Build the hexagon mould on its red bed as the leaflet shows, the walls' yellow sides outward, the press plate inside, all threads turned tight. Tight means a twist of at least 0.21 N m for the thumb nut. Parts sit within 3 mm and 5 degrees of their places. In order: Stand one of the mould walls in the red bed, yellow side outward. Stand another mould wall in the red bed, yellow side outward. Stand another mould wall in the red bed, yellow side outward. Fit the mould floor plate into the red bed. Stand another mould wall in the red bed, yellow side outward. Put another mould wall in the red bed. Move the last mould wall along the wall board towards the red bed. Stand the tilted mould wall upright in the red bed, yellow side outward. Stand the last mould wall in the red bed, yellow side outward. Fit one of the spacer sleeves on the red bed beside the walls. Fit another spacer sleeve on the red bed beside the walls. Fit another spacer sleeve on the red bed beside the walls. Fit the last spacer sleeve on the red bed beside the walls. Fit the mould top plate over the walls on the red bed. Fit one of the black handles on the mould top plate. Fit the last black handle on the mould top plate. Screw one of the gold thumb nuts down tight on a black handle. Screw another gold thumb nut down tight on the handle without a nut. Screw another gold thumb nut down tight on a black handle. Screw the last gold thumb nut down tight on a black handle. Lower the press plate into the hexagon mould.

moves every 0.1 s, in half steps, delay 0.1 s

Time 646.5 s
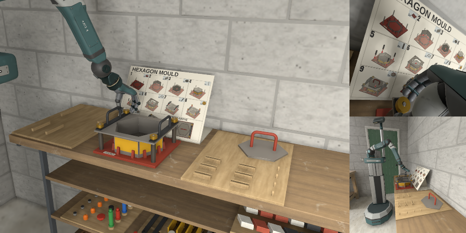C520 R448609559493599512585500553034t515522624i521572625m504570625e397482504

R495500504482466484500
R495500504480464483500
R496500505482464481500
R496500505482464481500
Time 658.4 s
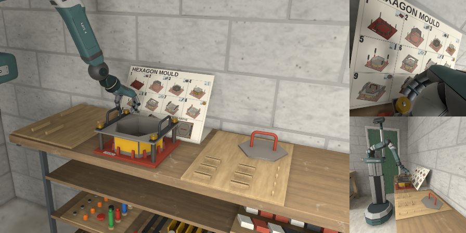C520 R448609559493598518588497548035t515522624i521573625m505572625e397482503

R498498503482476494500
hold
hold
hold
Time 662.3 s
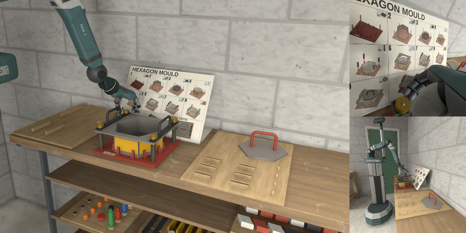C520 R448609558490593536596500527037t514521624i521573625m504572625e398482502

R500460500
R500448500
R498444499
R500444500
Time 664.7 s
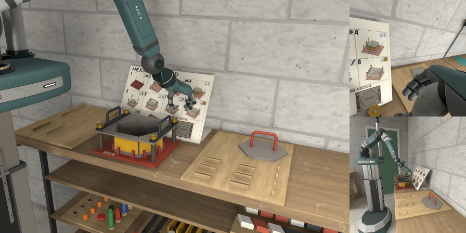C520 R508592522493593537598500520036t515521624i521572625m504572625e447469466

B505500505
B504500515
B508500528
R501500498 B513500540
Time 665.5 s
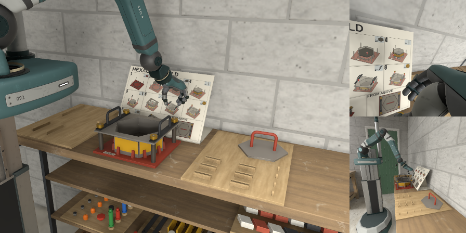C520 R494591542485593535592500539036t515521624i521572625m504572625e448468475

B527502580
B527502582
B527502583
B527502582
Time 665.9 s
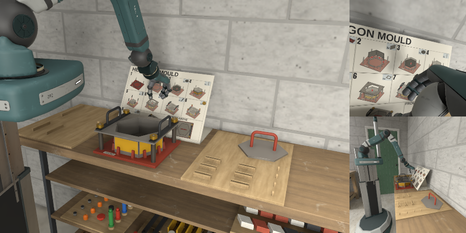C520 R475591562478593531580500559036t515521624i521572625m504572625e445469486

B526502578
B524502573
B521502565
B518501555
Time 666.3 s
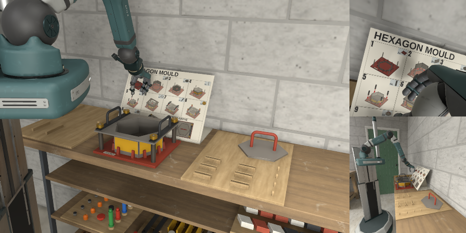C520 R454591575472593525566500575036t515521624i521572625m504572625e441469494

B515501544
R501500498 B512501534
B507501522
R501500498
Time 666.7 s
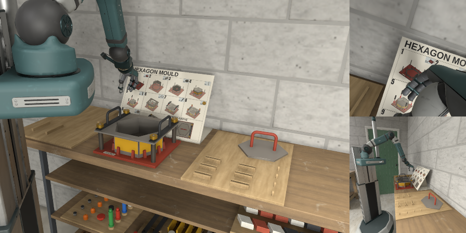C520 R443592580469593522558500581036t515521624i521572625m504572625e438469498

R501498498
hold
hold
hold
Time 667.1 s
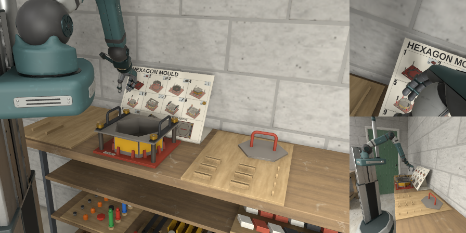C520 R443591580470593522558500581036t515521624i521572625m504572625e438468498

hold
hold
R511496496500504503500t500502500i500498500m500499500
R522494491499510504500t501509499i500494499m500497499
R539494482498518509500t500504500i500498500m500499500
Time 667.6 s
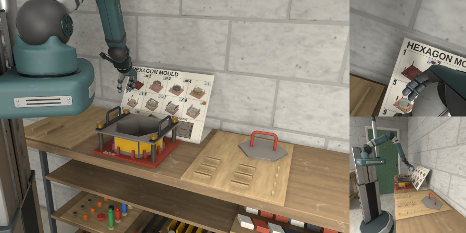C520 R444591579469592523560500580034t515522624i521571625m504572625e439468498

R555498477498524513500t500499500i500501500
R571500469498532516500
R585500464498538519500
R593500460500542520500
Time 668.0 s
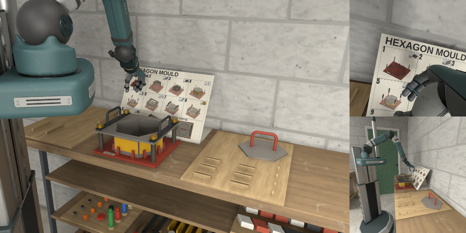C520 R456590575465589528573508568032t515524624i521571625m504571625e445466495

R594502458500542520500
R595502457500542520500
R597502458500544520500
R598500456500544520500
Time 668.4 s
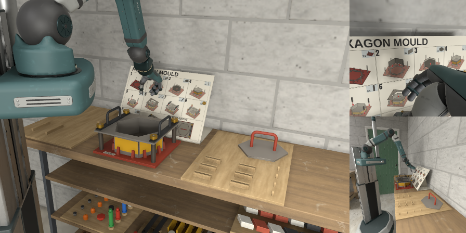C520 R474590567463584539588519543033t515523624i521571625m504571625e455465491

R598502456501544518500
R597500458501544518500
R595502457503546520500
R597500455504546518500
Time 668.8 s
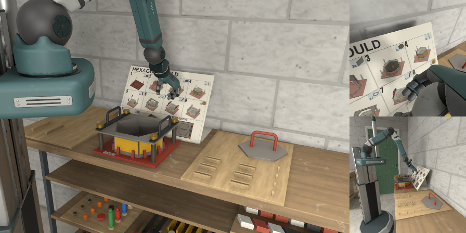C520 R493590559465579551594532514033t515523624i521571625m504571625e463465487

R597502455504546518500
R597502455504546518500
R597502455504546518500
R597500455505546516500
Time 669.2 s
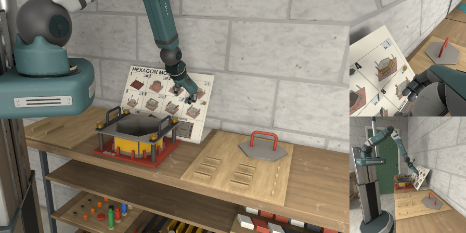C520 R513591551474573564588545485033t515523624i521571625m504571625e472467482

R597500455507548518500
R598502454507548518500
R598502454507548518500
R597500455508548516500
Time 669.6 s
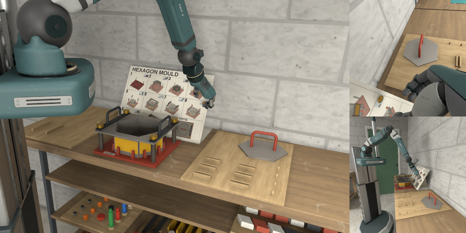C520 R532591543489567573572556460033t515523624i521571625m504571625e479470478

R597500455508548516500
R597500455508550516500
R597502455508550516500
R597502455508550516500
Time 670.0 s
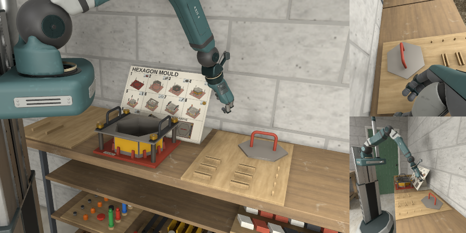C520 R552591535507562578547567442033t515523624i521571625m504571625e487475473

R595500457509550514500
R595500457509550514500
R591502459509548514500
R579508465509542512500
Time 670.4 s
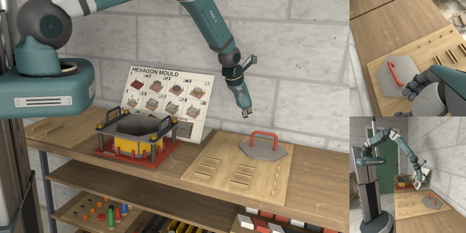C520 R572591526528560575517574435033t515523624i521571625m504571625e494483469

R563516473507534508500
R544530478505524506500
R528542486502516504500
R516552492502508501500
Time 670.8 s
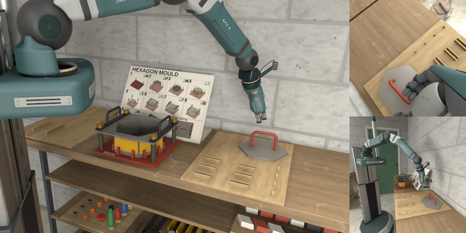C520 R584595521540559570498577437033t515523624i521571625m504571625e499493468

R508554496
R502548497500502500500
R501536498
R500520500
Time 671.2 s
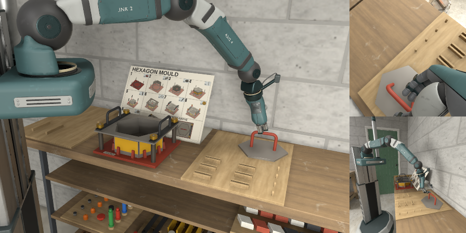C520 R586605520542559569496578437033t515523624i521571625m504571625e500501468

hold
hold
hold
R505512504
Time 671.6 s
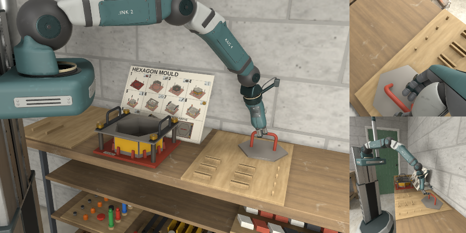C520 R586607521542559569496578437033t515523624i521571625m504571625e500502469

R510524507
R512534511500500500500
R515536514
R514532515
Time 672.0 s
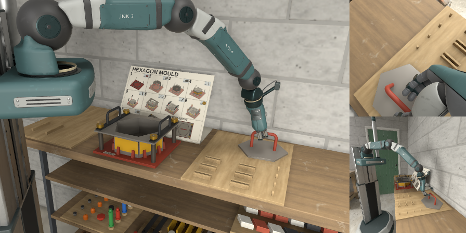C520 R588612522542559570496578437033t515523624i521571625m504571625e501512469

R514526515
R512518517
R509514514
R506508509
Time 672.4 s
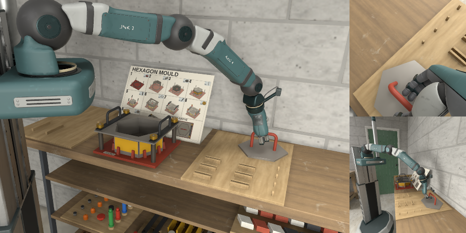C520 R591617526541559570496578437033t515523624i521571625m504571625e500523470

hold
hold
hold
R500500500500500500500t500504500i500496500m500495500
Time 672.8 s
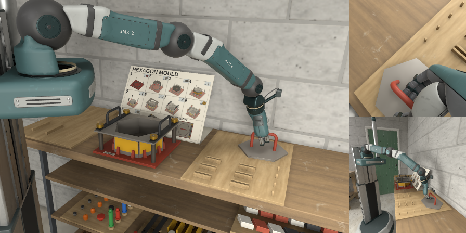C520 R591618526542558570496578437033t515523624i521571625m504571625e500524470

hold
Ri500496500m500495500
Rt500503500i500496500m500495500
Ri500496500m500495500
